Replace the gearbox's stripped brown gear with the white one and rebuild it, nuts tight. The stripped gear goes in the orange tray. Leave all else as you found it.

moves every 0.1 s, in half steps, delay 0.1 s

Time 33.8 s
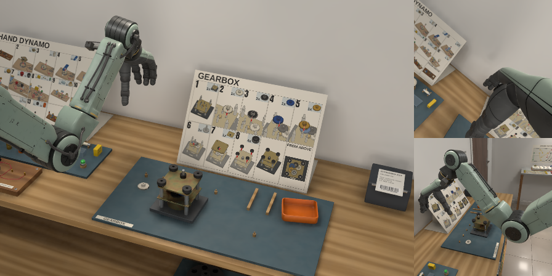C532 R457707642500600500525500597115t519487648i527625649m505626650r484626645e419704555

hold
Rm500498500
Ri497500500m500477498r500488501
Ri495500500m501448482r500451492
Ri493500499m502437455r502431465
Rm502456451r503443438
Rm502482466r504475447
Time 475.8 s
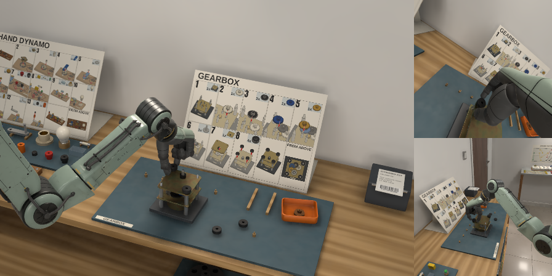C532 R489743598501600501540498591016t520531649i520582650m508551587r487549579e414720523

R502498501502428501500t500501500i500498500m499502502r500500501
R503500499502428501500t500505500i501495500
R503500499499428502500i501494500m500501501
R502498501499428502500t500505500i500495500
R502498501499430502500t500502499i500496499r500500499
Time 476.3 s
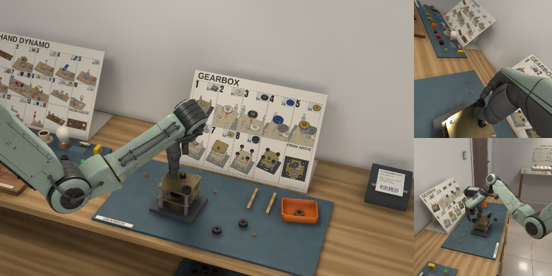C532 R489743598500600502472498596011t520535649i521578651m508552589r487549580e430712528

R500498500499472502500t500508498i501491497m500500497r500500497
R498500499500532500500t500513496i502485495m500500496r500500496
R497498498500566500500t501514496r500500496
R498498496500574500500t502515496i502486496m500500496r500500497
R498500499500574500500m500500496r500500497
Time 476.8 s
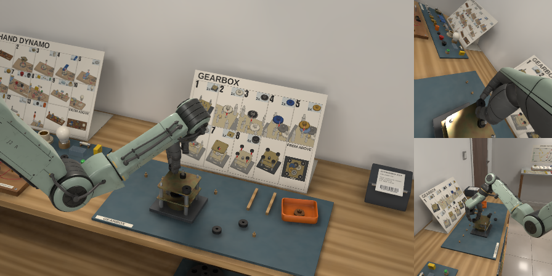C532 R489743599499600501482498598008t518537648i521576650m508553586r487549575e431711528

R498498499500572500500m500500496r500500497
R498498499501572498500t504514496m500500496r500501497
R498498499501574498500m500500496r500501497
R498498499498572499500
R497498501498570499500i502485495m500500497r500501497
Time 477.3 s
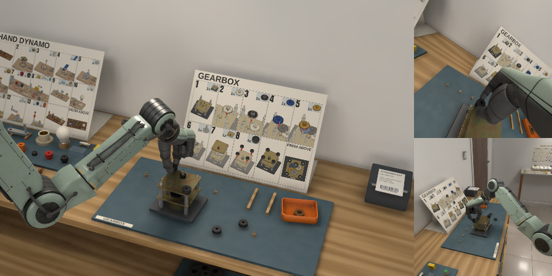C532 R489743598500600502550498587008t518538648i521577650m508553579r487550570e415720523

R497498501499570497500
R498498499499570497500m500501498r500501498
R497498501500570500500
R497498501500572500500
R497498501498572499500
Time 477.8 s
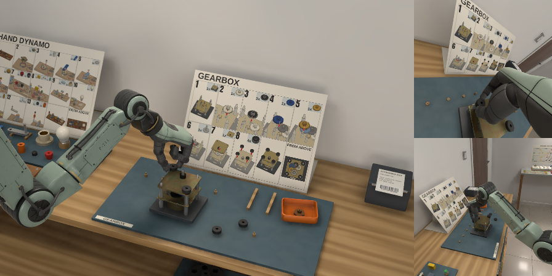C532 R489743599501600501593499537008t519538648i521577650m508554576r487551568e408721525

R497498501498572499500
R497498501498574499500
R497498501497574501500
R499498502497574501500t501506498i501492498
R499498502497574501500t499500500i500499500
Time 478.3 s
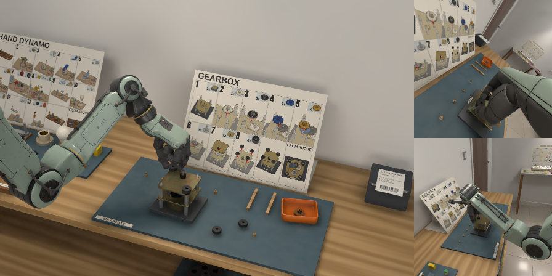C532 R489743599501600500595499469008t520538648i521577650m508554576r487551568e410717537

R497496501498556499500i500501500
R497496501498526499500t500499500
Ri500501500
Rt501499500
Rt501498500i500502500
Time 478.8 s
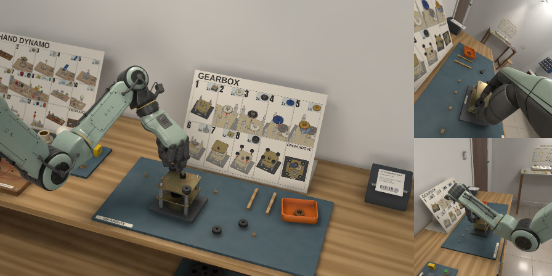C532 R489742599502600499580498440012t519536648i520579650m508554576r487551568e414711546

R500500500499482502500t500498500
R499500502499452502500
R498498499500434500500t500498500i500499500m500499504r500499504
R499498497503428499500i500499500m500498508r500499506
R499500497502428501500m500499507r500499506
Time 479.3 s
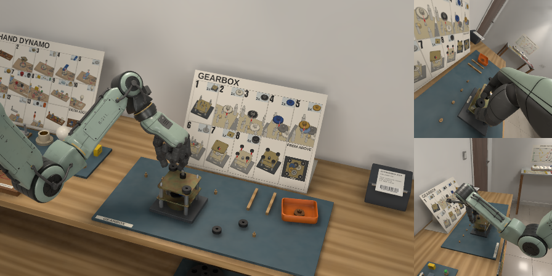C532 R488742599501600499596499474015t519533648i520581650m508553578r487550570e411715540

R501504498500428500500m500500503r500499504
R503504499501428498500m500501501
R501502498503428499500m500500502
R499500497502430501500i499500500m500500503r500499502
R501500498502430501500t500499501r500499503
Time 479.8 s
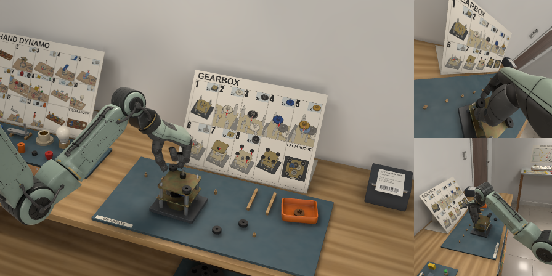C532 R489743599501600500591499542015t519532648i520581650m508552584r487549575e408721526

R503500499502432501500m500500503r500500503
R503500499502432501500r500500502
R500500500502430501500m500500503r500500502
R500500500502430501500
R503500499501428503500
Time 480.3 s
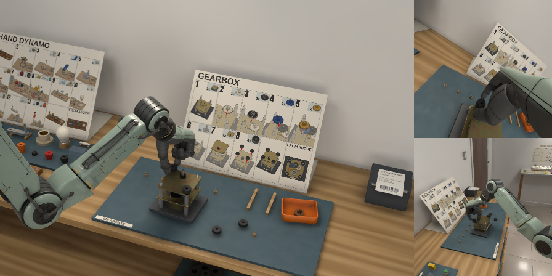C532 R489743599501600501545498589016t519531649i520581650m508552589r487548579e413720523

R503500499501428503500
R503500499501428503500t500504500i500496500
R500500500499428502500t500503499i500497499
R500500500499428502500t501508498i501493498m500500499r500500499
R500500500499428502500t500503500i500497500m500501500r500501500
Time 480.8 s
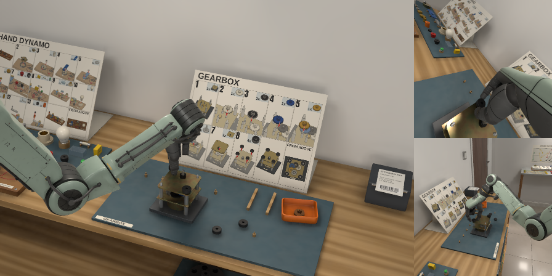C532 R489743599500600502478498597011t519535649i520578650m508552589r487548580e429713527

R502498501501450503500t500502500i500497500
R502498501499508502500t500507498i501492498m500500498r500500497
R498500499500556500500t500512496i502488496m500500496
R497500498500572500500t501512496r500500496
R497498498500572500500t502514496i502488496m500500496r500500497
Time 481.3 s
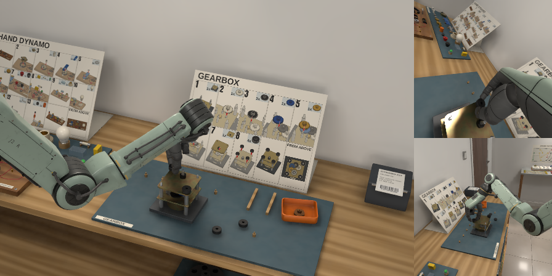C532 R489743599499600502477498597009t518536648i521576650m508553586r487549577e432710529

R498498499498572499500t504513497i502487496m500500496r500500497
R498498499498572499500m500500496r500500497
R498498499501574498500m500500496r500501497
R498498499501574498500m500500496r500501497
R498498499498570499500
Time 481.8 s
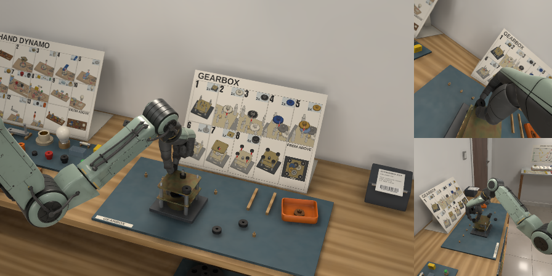C532 R489743599500600502545498589008t518537648i521576649m509553580r487549571e417719523

R497498501498570499500m500501497r500501497
R497498501499570497500
R497498501499570497500
R497498501498570499500r500501499
R497498501497572501500
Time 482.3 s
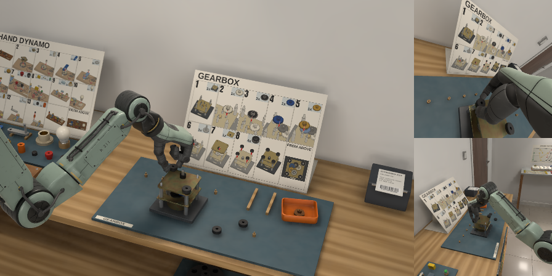C532 R489743599501600501591498542009t518537648i521577650m509554576r487551568e408721524

R497498501498574499500
R497498501498574499500
R497498501498572499500
R499498502497572501500t502508498i501490498
R499498502497574501500t500502499i500497499
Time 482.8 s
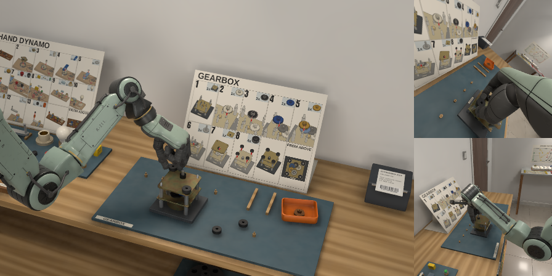C532 R489743599502600500597499475009t519537648i521577650m509554576r487552568e409718535

R497498501497560501500t499500500i500501500
R497496501497504501500t500499500
R498494499500452500500i500501500
R498496496500430500500t500499500
R499500497500426500500t500498500i500501500
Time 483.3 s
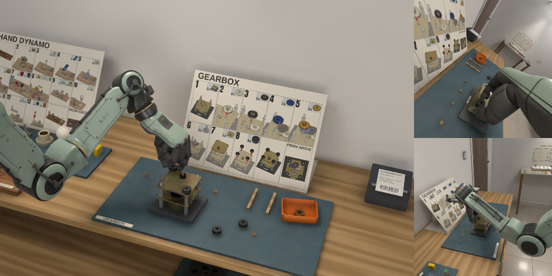C532 R489742599501600499595499468012t519536648i521580650m509554576r487552568e412715541

R500502500500428500500
R502504501502428501500i500500499
R501502498503426499500
R499500497503428499500t500499500m500500501r500499501
R501500498502430501500t501498500i500500501m500499505r500498505
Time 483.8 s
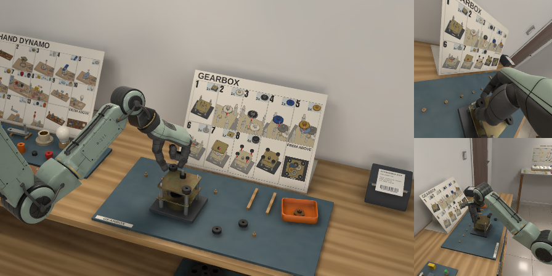C532 R489743599501600500593499537014t518534648i521580649m509554576r487551568e408721527

R501500498502430501500
R503502499502430501500m500499504
R503502499502430501500m500500503r500500503
R501500498502430501500r500499504
R500498500502430501500i499500500m499500503r500499505
